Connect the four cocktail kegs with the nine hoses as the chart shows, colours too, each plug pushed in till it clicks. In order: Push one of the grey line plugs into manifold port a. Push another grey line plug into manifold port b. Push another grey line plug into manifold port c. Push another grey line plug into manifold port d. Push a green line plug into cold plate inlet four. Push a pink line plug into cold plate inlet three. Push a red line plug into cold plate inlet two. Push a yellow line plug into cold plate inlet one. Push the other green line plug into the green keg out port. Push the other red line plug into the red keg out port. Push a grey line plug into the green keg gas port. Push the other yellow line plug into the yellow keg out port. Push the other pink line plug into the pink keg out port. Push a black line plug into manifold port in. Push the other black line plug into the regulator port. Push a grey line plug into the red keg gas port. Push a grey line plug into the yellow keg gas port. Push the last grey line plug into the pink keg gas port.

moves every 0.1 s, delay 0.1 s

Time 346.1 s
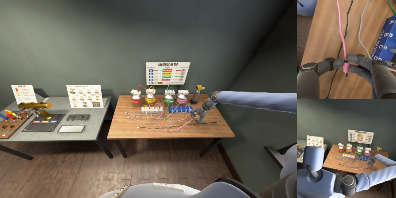C544 R622722404486598515472482594006t500483658i515507661m485515660e678575312

R504481517502506518500m500486493e507501487
R502484519500505518500
R503485520497504519500
R502485521496502519500t500516491m500487493
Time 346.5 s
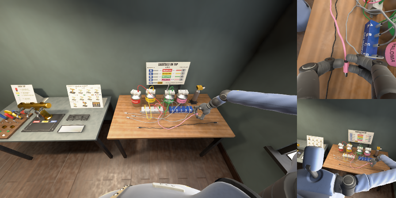C545 R623714410464591519486475596006t500483658i515507661m485515660e682575305

R502486522495500518500m500486493
R501486522495499517500t500517490
R501485523495499517500t500516491i500486491m500487493
R501484524495499518500t500513493i500488493m500489495
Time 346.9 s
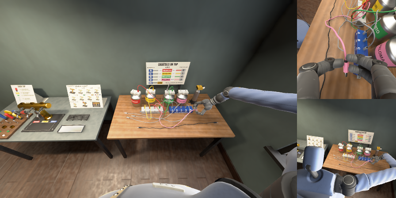C545 R624708420441580513494480598006t500483658i515507661m485515660e678578311

R501484524495499518500t500515492i500486492m500487494
R501483525497501518500t500516491i500485491m500486493
R500482526499503518500t500517490m500485492
R500483524501506517500i500484490
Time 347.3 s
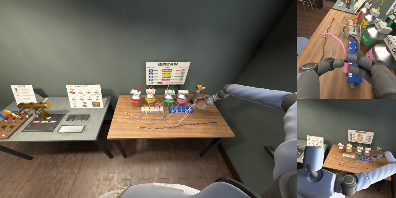C545 R624701431422562507498486599006t500483658i515507661m485515660e668585323

R499484523503509515500
R500486519504511514500
R500486517504513513500e502533483
R500487515504515511500e509531474
